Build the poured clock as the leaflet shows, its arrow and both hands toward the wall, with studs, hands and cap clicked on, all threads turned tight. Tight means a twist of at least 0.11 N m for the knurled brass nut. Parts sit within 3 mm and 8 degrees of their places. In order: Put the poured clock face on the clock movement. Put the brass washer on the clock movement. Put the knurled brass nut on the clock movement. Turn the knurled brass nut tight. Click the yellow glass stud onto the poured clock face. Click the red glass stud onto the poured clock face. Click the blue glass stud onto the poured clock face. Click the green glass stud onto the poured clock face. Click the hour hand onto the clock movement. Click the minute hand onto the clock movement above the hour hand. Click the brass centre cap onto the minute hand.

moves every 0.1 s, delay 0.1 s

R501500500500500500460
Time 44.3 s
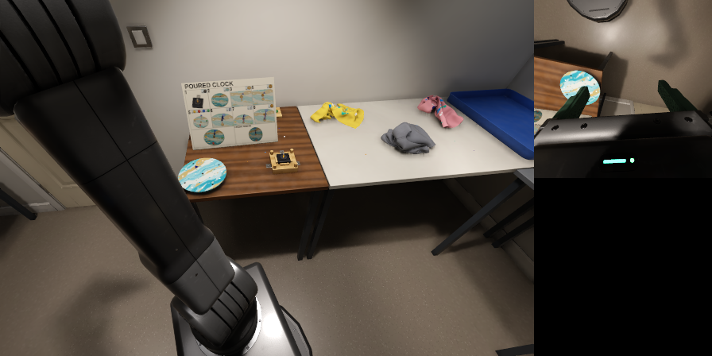C547 R397592361500600500409500459110e459508298

R509505506500501500460
R522513516500502500460
R533520524500503500500
R538523528500504500460
R540525530500504500460
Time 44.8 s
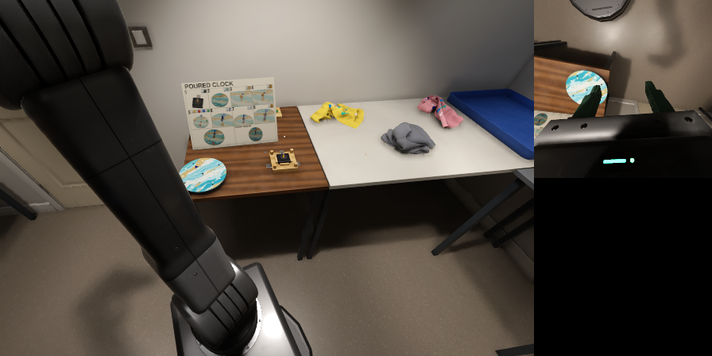C547 R408600370500600499407500463049e460509301

R541525530501504500464
R541525530501505500500
R540525530500505499500
R540525531500504499500
R540525530501504500500
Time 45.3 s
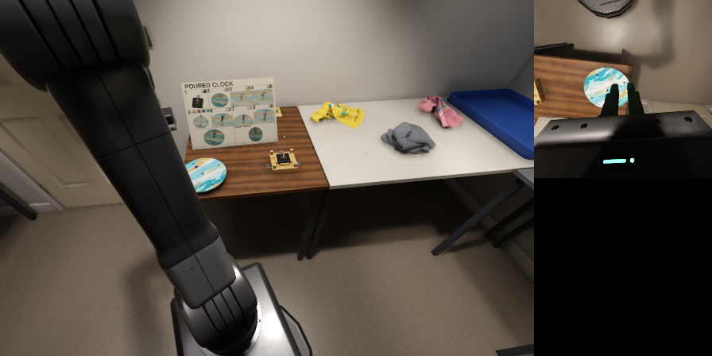C547 R430614387500600499404500471013e460511312

R541524529501504500500
R540524529501504499500
R540525530501504499500
R540525530500504500500
R540525530500504500500
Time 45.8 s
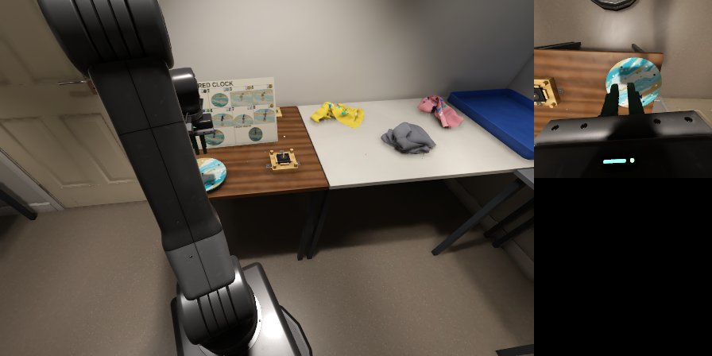C547 R451627403500600499402500478013e462516327

R540525530501505500500
R540525530501505499500
R539524530501504499500
R537523528501504500500
R533520524501504500500
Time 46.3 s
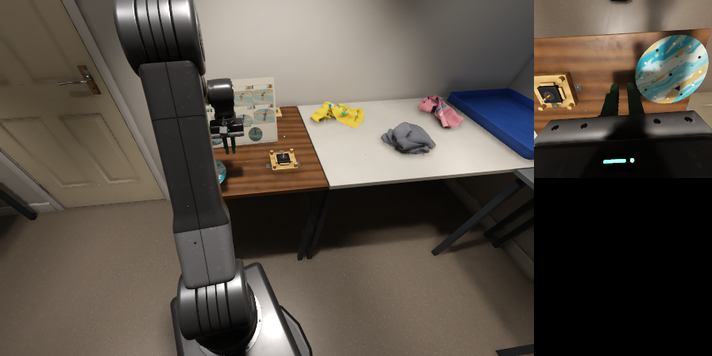C547 R472641419500600500401500486013e468526345

R523514516
R510506507
hold
hold
hold
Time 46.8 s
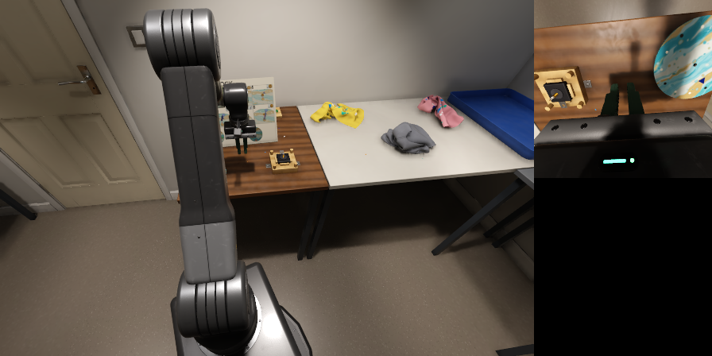C547 R478645423500600500401500488013e470529351

hold
hold
R499498498
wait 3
R496502492505505504500
R493505486510509509500
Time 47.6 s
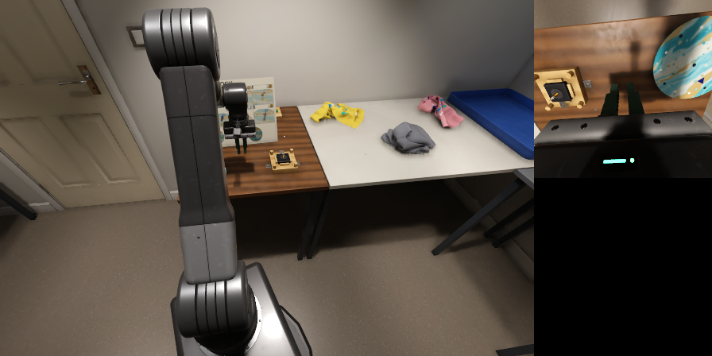C547 R477645423499600501401499489013e470528349

R492505483512510511500
R491505485512510512500
R491505485512510513500
R492505484511510513500
R492504484511510513500
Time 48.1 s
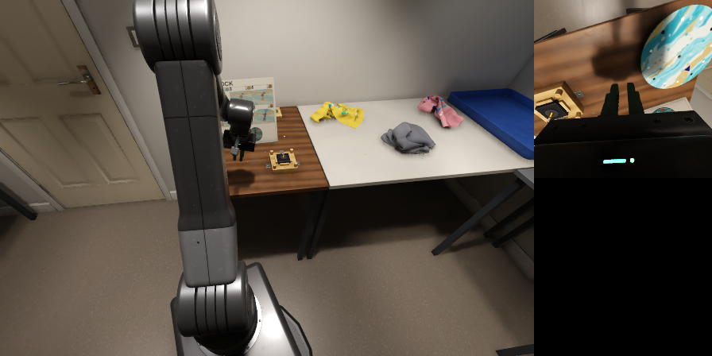C547 R473648415480595524402479505013e474521340

R491504484510510514500
R491504483510509515500
R491504483509509515500
R492504483509508516500
R491504483509508516500
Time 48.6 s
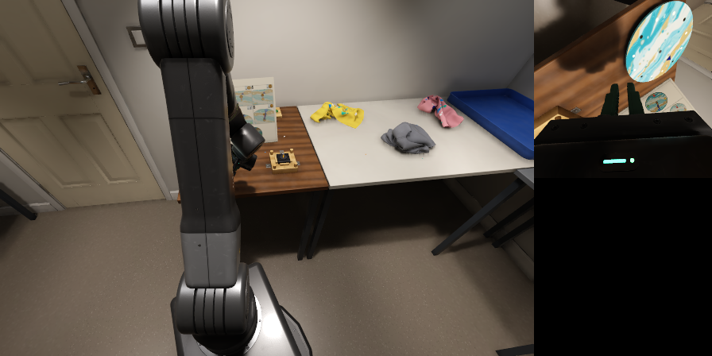C547 R468651407464581545413453516013e481520337

R491503484509507517500
R491503484508507517500
R492503485508506518500
R491504486508506518500
R491505487508505518500
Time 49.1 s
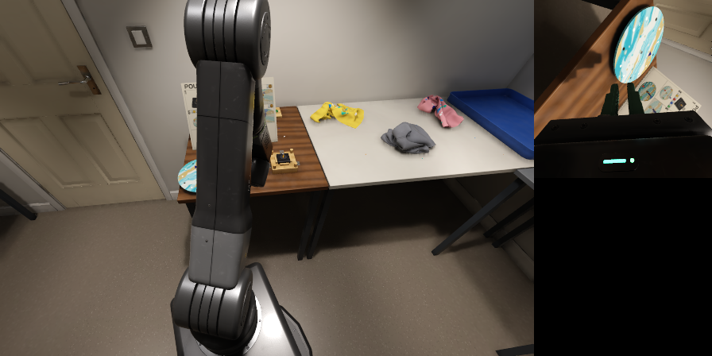C547 R464653399450560562434427517013e494526345

R491506487508505518500
R491508488508505519500
R491509490508504519500
R491512492507503519500
R491514493507503519500
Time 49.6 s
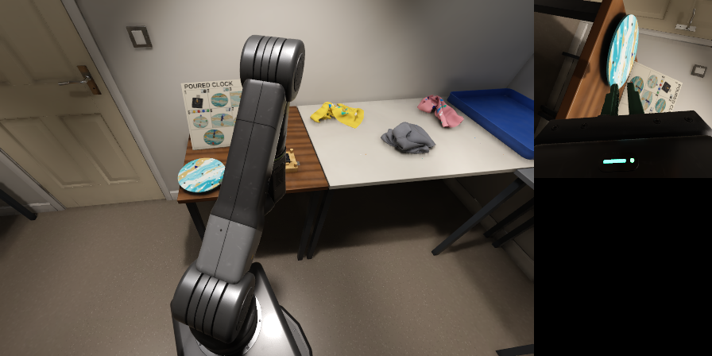C547 R460657393441533574463408511013e509549365

R490518496507502520500
R489521499506501519500
R490523503505501517500
R491521505505500514500
R494513503503500509500
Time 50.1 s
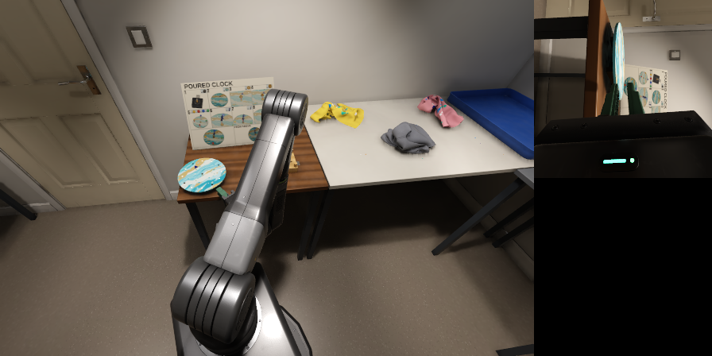C547 R455668393437505578495400502013e512582382

hold
hold
hold
R494500506
R489500513
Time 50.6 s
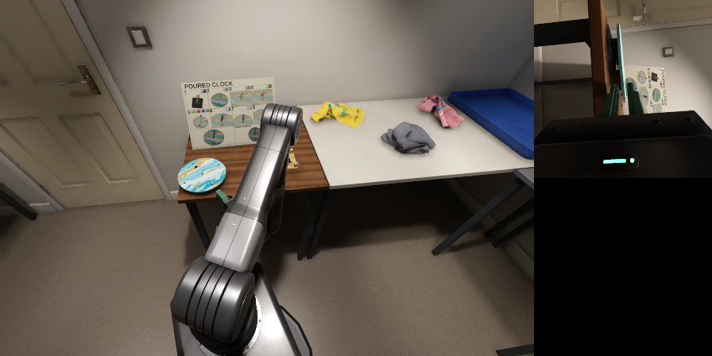C547 R454670394437500578500400500013e510585383

R485500517
R485499516
R486499515
R488499513
R493500508
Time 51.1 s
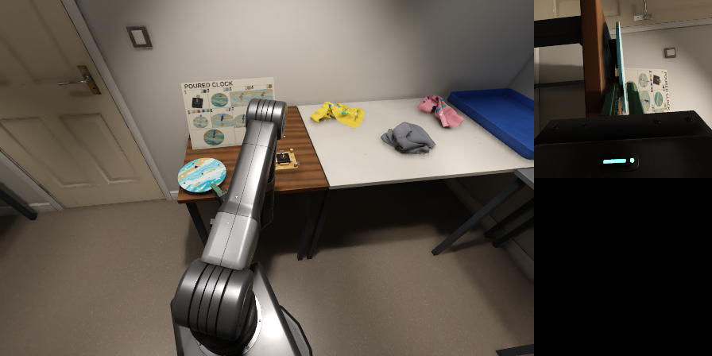C547 R447671403437500578500400500013e499582385

hold
R500499499
R500499499500500500487
hold
hold
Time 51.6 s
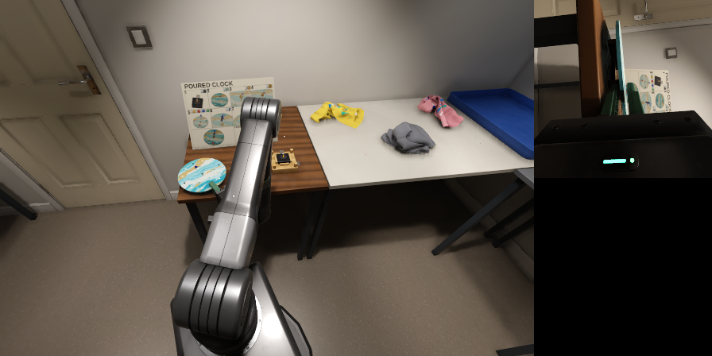C547 R445671405437500578500400501013e498582385

hold
hold
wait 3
R503488499500501500500
R509477500500502500500
R524474503501505500500
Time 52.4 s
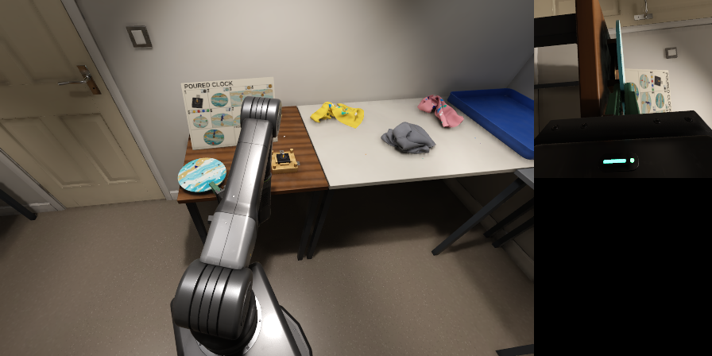C547 R447668405438501578500400501005e500576383

R539478507501508500500
R549481509500511500500
R551483509500511500500
R552486510500511500500
R553487510500512500500
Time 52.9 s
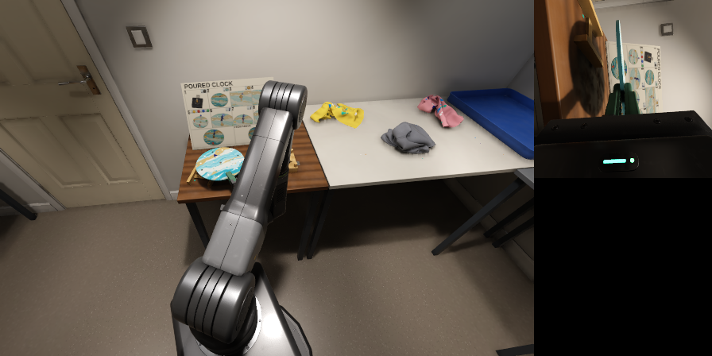C547 R469658409451501587500400501005e517565372

R554489511500512500500
R554492511500512500500
R554495511500512500500
R554497511500512500500
R554498512500512499500
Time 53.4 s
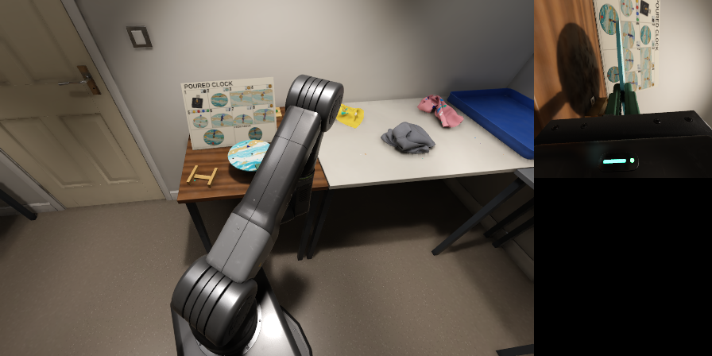C547 R498654415472502596500400502005e530559361

R552499512500512499500
R544500509500510500500
R533500507501508500500
R518500503501505500500
hold
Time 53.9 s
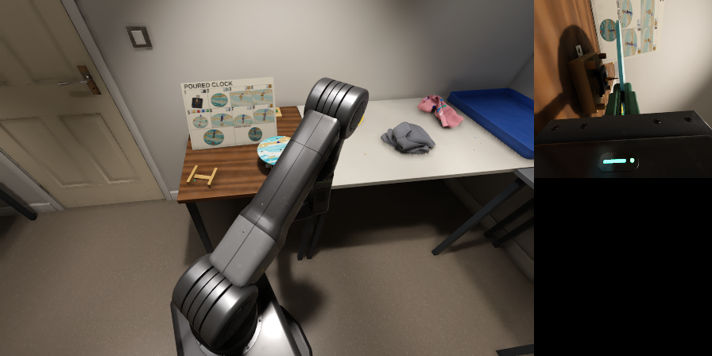C547 R521654421489503599500400503005e537559356

hold
hold
R499505500
R499510500
R499511500
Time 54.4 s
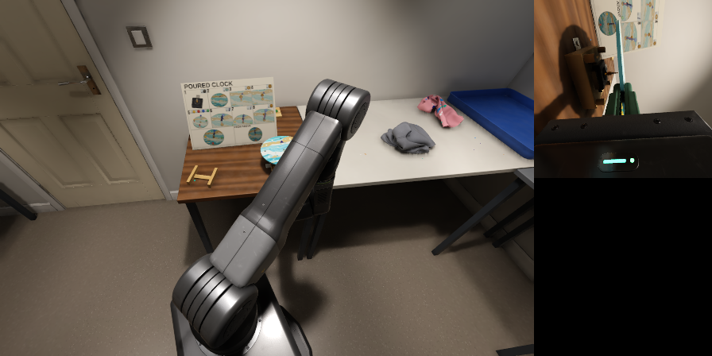C547 R522656421490503599500400503005e538561357

R499510499
R499509499
R500508499
R500505499
hold
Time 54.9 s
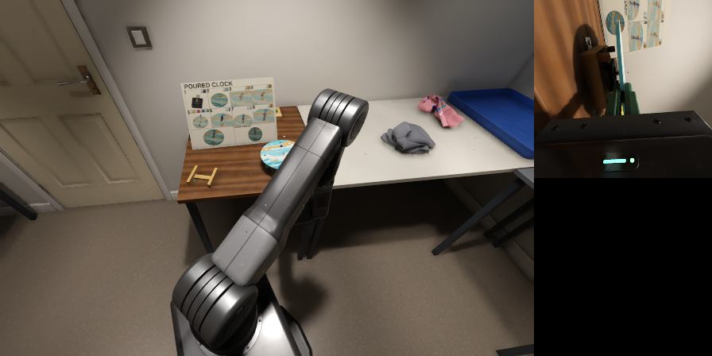C547 R522661421490503599500400503005e540566359

hold
hold
R499501500
R499504500
R499505499
R499504499500500500512
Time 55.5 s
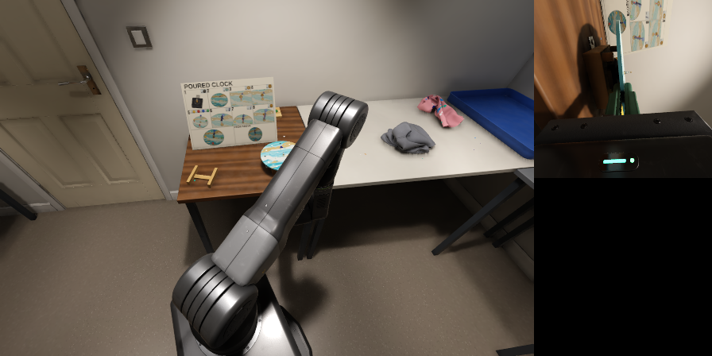C547 R522663421490503599500400503005e540568360

hold
R500500499
hold
R500499499
hold
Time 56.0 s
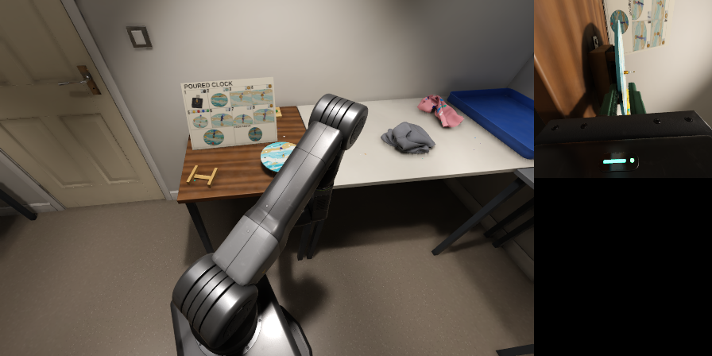C547 R522664421490503599500400503017e540569360

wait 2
R500498486
R502498473500500500513
R503495466498499500500
R502490468495498501500
R500481477490496501500
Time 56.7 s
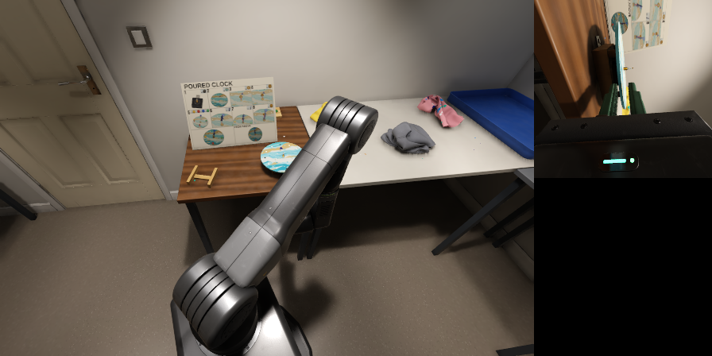C547 R523662410489505599500400505017e546565352

R497474488485494501500
R493470494483494501500
R490471495482495500500
R487473495481496499500
R485474495480497498500
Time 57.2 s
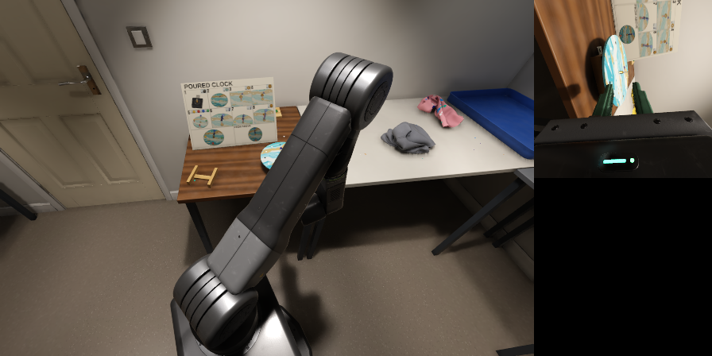C547 R520649405480532593500405533030e527533337

R482476494481497497500
R479477494481498496500
R476479494481499495500
R474480494481500495500
R474483495482501495500
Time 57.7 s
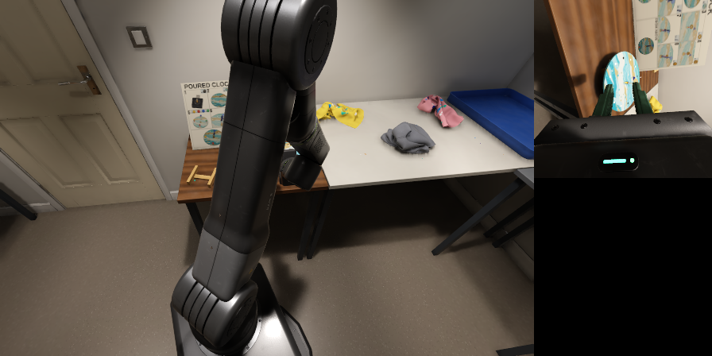C547 R510637401480563575493423563030e497514320

R475485496484501495500
R474487496485501495500
R472488495485501495500
R470488495485501495500
R468488494484502495500
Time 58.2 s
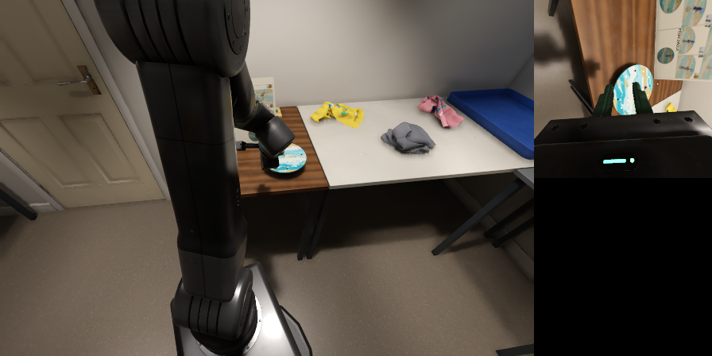C547 R496629399487583554487445582030e481509310

R466487493483502495500
R465485493482502495500
R465485493481502496500
R465485492481502496500
R465485492481502497500
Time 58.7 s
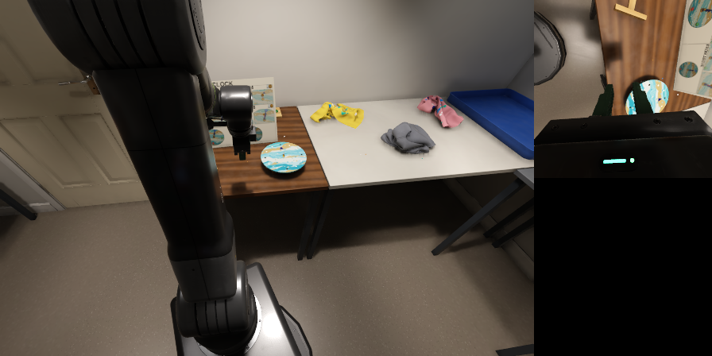C547 R477621396496597524487475596030e474509309

R466485493483501498500
R471487494485501498500
R483493496490501499500
R494498498
hold
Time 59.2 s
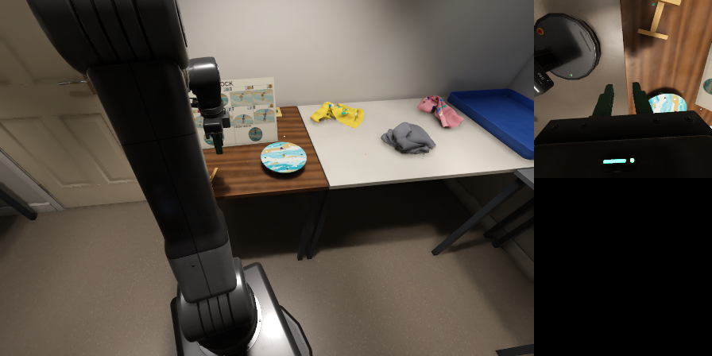C547 R464616393501600500488500599030e470510314

hold
hold
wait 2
R501500500
hold
hold
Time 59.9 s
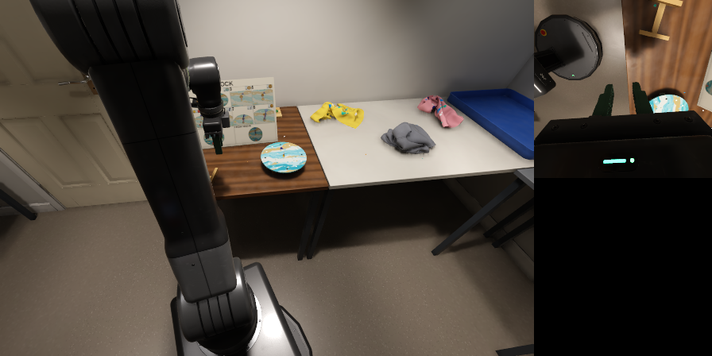C547 R464616393500600500488500599030e470510314

hold
R500497499
R500491499e500491499
R500482499e500482500
R500476499e500477499
R500474499e501478498
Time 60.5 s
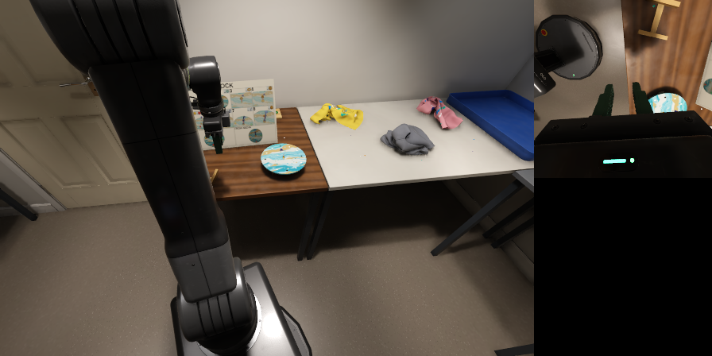C547 R464615393500600500488500599030e470509313

R500476499e501479498
R500480499e500480500
R500487499e499481503
hold
hold
